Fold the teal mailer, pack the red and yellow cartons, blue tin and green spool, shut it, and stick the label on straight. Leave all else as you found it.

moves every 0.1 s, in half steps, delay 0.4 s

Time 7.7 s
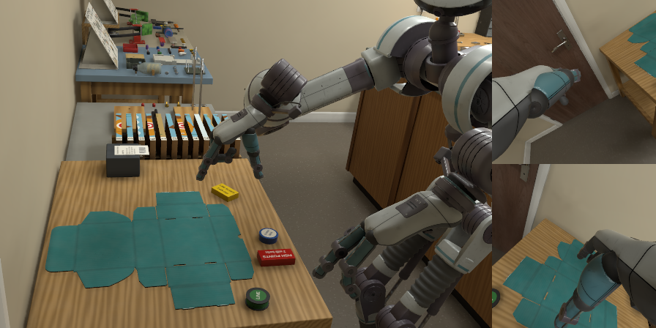C525 R501629518500600499403500475085t521486652i522629653m508555593e526629627 L567619413500600501597500526000t565389611i540348641m507421643e686626432

Ri500498501 Lt500502500m500498495
R491508515500490500500t500504501i499489502 L490508526
R478522538500474500500t500507502i499486502 L477522567
R465534559500464500500t500509501i500486501 L467532598501500497500
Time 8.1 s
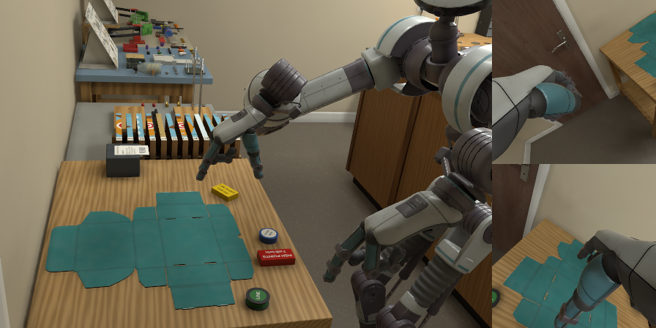C525 R501629518500600499403500475085t521486652i522629653m508555593e526629627 L567619413500600501597500526000t544402617i540362649m508452586e686626432

R460534568499462498500t500510500i500489500 L461532609
R461534565499462498500t500511500i500490500 L462530607501500497500
R463534560497460499500t500510500i500490500e513504599 L464534601501500497500
R465534559498460501500t500510500i500496500 L465534599
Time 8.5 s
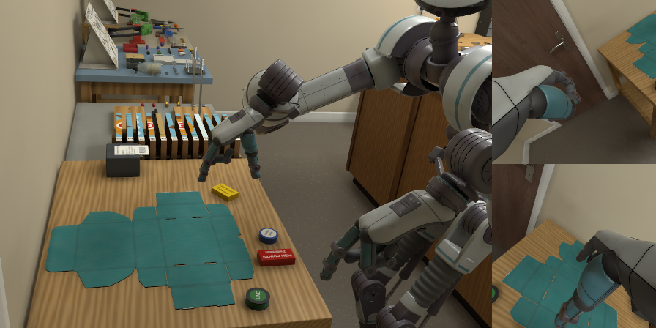C525 R499631521500600500406500467076t522490653i521619655m508555593e526630632 L565621418500600501597500526000t544404617i540364649m508450580e686626433

R464534562500460500500t500511500i500496500 L464534601504502498500e458492488
R462536563499460498500t500502500i500496500 L463534604503502497500e445498489
R460536563497462499500t500510500i501485499m501500497 L463534604e436514498
R462534563497462499500t500501500i500500499m501500500 L462532602502500499500e425534509
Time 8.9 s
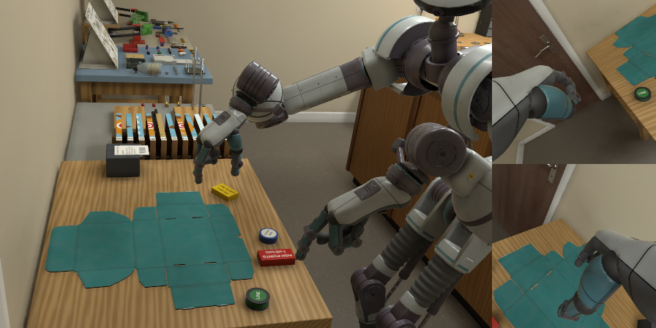C525 R491638534500600500419500442056t522503653i521605655m508555593e528632653 L557628440503600500596497526000t544404617i540364649m508450580e682624431

R464534562499462498500t500503500i500504500m500500501 L465534603e418552521
R463532560499460498500 L464532601502500499500e410560529
R461534561499460498500 L464532601501500497500e406564539
R463536560500462500500 L462534602e406562546
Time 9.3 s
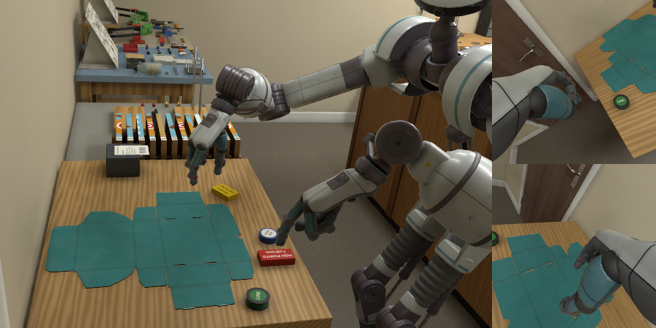C525 R483645547499600500439500421043t522512654i522597655m508555592e532631669 L549635462505600501596495526000t544404617i540364649m508450580e671623428

R461534561500462500500 L462532602501500497500
R474528544499472498500 L465534603
R487510521499486498500 L464534601501500497500
R499500503500496500500 L464534601
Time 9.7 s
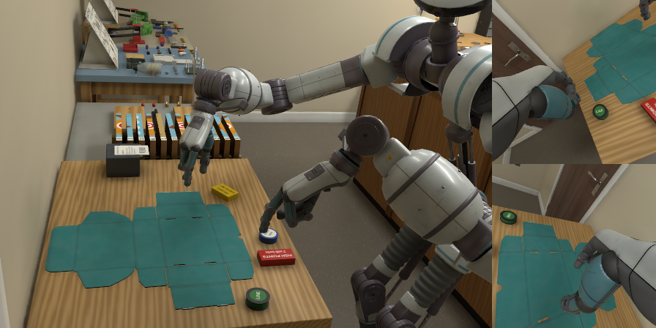C525 R476653559500600500464500407043t522515654i522601655m508555593e534630680 L542642483506600502596494526000t544404617i540364649m508450580e653635434

L464532601501500497500
L464532601
L462534602501502497500
L473526578
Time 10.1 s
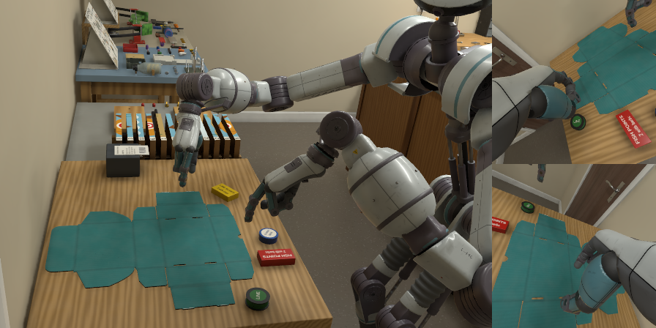C525 R470658568500600500482500402043t522515654i522601655m508555593e535629683 L535648502508600502596492526000t544404617i540364649m508450580e633647446

L488512536
L498500505
hold
hold
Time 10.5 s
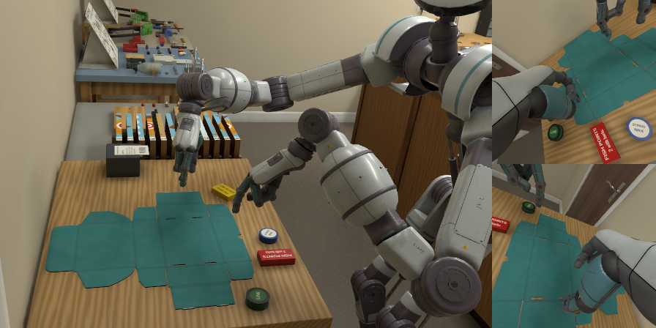C525 R470657568500600500483500402043t522515654i522601655m508555593e535629683 L526656526510599502596490526000t544404617i540364649m508450580e617656461

hold
R499502503
R499502503
hold
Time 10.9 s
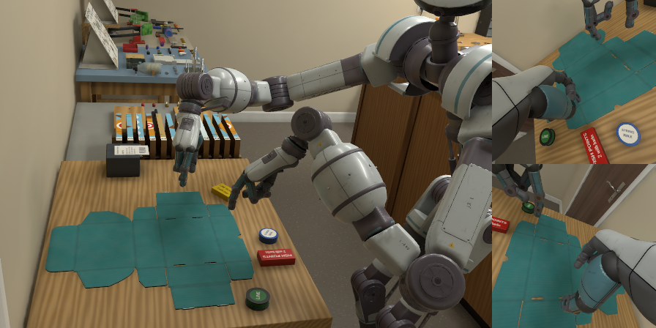C525 R470657568500600500483500402043t522515654i522601655m508555593e535629683 L524657531510599502596489525000t544404617i540364649m508450580e614657464

hold
R492534477500484500500 L515530528
R485566456500468500500 L528558558e518530525
R482586445500460500500 L535576574e522540534
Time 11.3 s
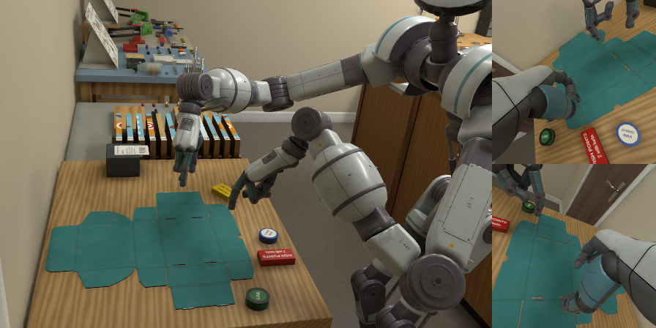C525 R470658569500600500483500402043t522515654i522601655m508555593e535629683 L524658531510599502596489525000t544404617i540364649m508450580e614657464

R478576446501460502500 L532570571e522538536
R485576452501464502500 L534572572502500499500e524538540
R489570461500472500500 L535570570e525536537
R494566476500484500500 L533568564e524534535
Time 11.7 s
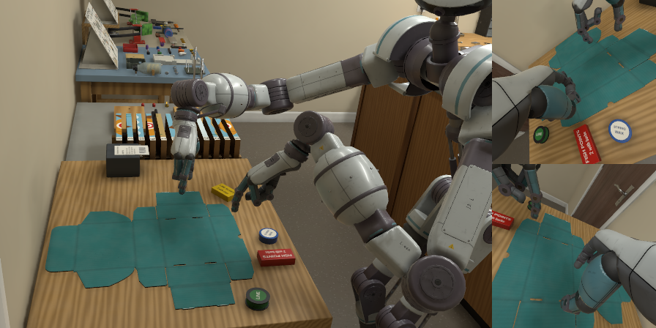C525 R469665564501600500494500400043t522515654i522601655m508555593e534631677 L527663537510599502596489525000t544404617i540364649m508450580e616660467

R496556491501492502500 L524564555e524528529
R498534501 L510556533e521518517
R500510500 L497544512e518508505
L496528500e512502497
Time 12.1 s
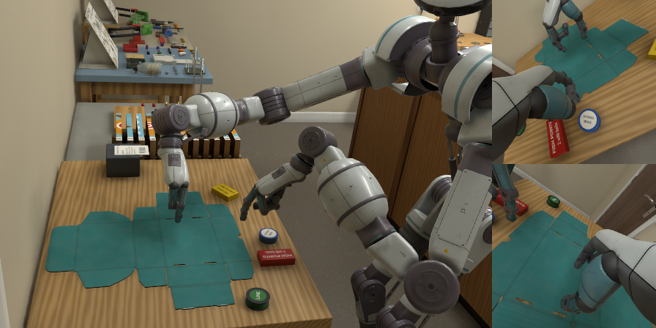C525 R466681554500600500519500402043t522515654i522601655m508555593e531634661 L534678552511599503596489526000t544404617i540364649m508450580e620668475

hold
hold
hold
hold
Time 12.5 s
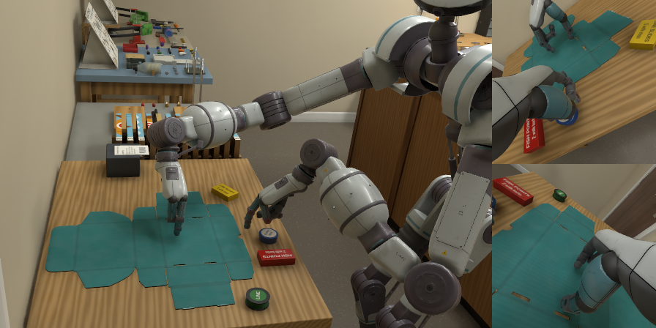C525 R465688553500600500523500403043t522515654i522601655m508555593e532636658 L536690559511599502596489526000t544404617i540364649m508450580e624672479

hold
hold
R501498497
hold
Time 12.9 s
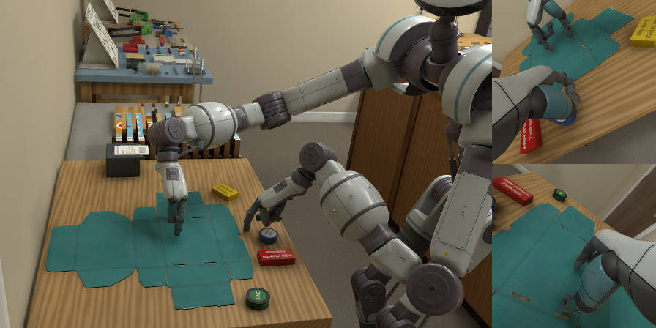C525 R465688553500600501523501403043t522515654i522601655m508555593e532636658 L536691559511599503596489525000t544404617i540364649m508450580e625672478

hold
hold
R500502500
R500506500
R500512500
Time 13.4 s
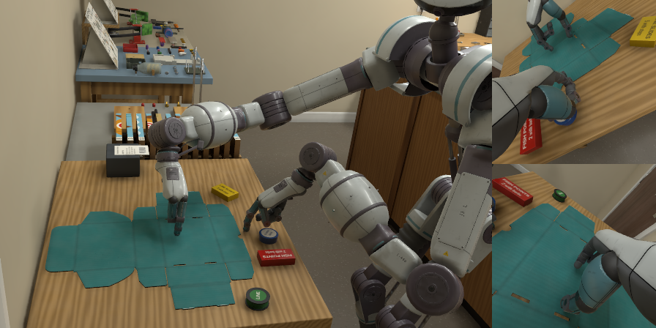C525 R465688553500600501523501403043t522515654i522601655m508555593e532636658 L536691559511599503596489525000t544404617i540364649m508450580e625672478

R500514500
R500514500
R500514500
R500514500
R501520502500500500500
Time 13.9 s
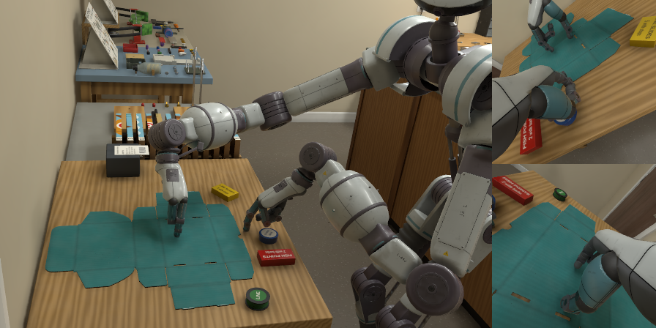C525 R465689553500600500523501403043t522515654i522601655m508555593e532637658 L536691559511599503596489525000t544404617i540364649m508450580e625672479

R501524502
Ri500502500
hold
Rt500501500
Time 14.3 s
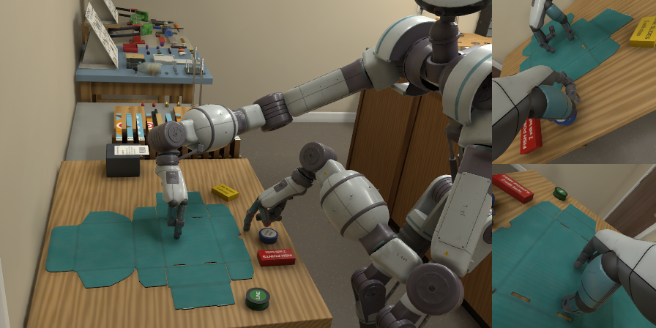C525 R465691553500600500523500403042t522515654i522600654m508555593e532637657 L537691559510599503596489525000t544404617i540364649m508450580e625672479

R499524503
hold
R499528503i500503501 L493502499
R498532501 L490506498
R501536502 L492508497
R501540502 L492508497
R499544503 L487508495
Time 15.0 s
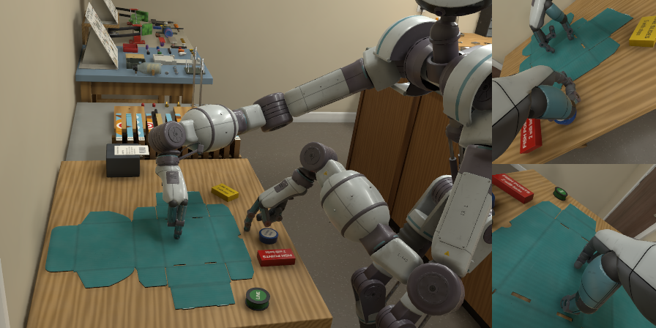C525 R465691553500600500523500403043t521514653i521600654m508555593e532638657 L537691559510599503596489525000t544404617i540364649m508450580e625672478

R499548503i500505500 L481508495i500501501
L480508494499500503500
Rt500502500 L481510495500500504500
R499550503 L482508495500498504500i500499500
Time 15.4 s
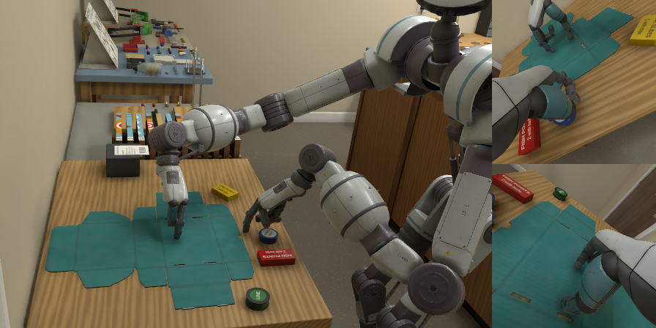C525 R465691553499600499523499403043t521514653i521599655m508555593e533638657 L536692559510599503596490525000t544404617i540364649m508450580e625672479

Rt500503500i500506501 L485508496499498503500
Li500496499
L488506497499500498500
Ri500506501 Li500494498
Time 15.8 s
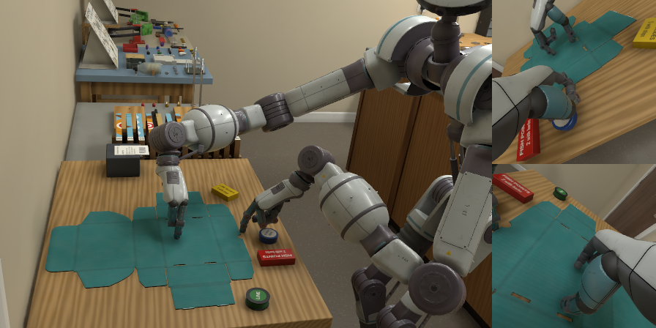C525 R465691553499600499523499403043t521514653i521600654m508555593e532638657 L533693558506600502596493526000t544404617i540367651m508450580e625672478

Ri500507501 L489506496
Rt501503500
Li500492497
hold
Rt500503500 L486506493i501491497
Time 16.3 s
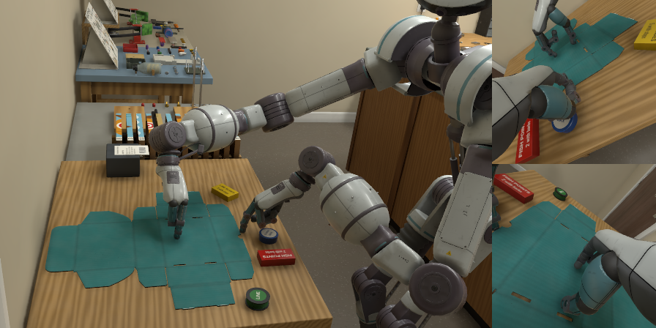C525 R465691553499600499523499403043t521514653i521600655m508555593e533638657 L532693558504600502597496526000t544404617i539370652m508450580e625672478

Ri500508500 L482506493i501490496
Rt500503501 L477506493
L476506491
R499552498t501503501 L478502490i501486495
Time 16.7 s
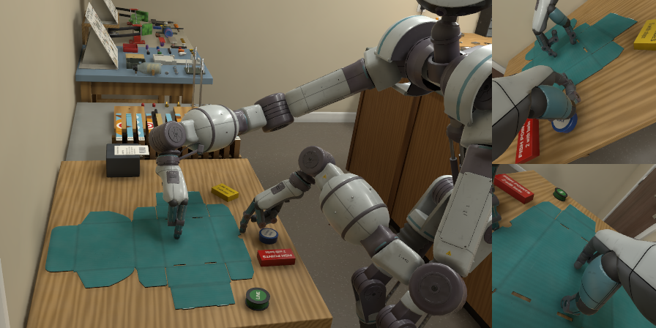C525 R465691553499600498523498403043t521514653i521600655m508555593e533638657 L533693558504600502597495526000t544404617i539369652m508450580e625672478

Rt502503501 L479496492
L480484494i501483494
Rt502503501i500509500 L482472493i502480493
Rt503503500 L483468492i502478492
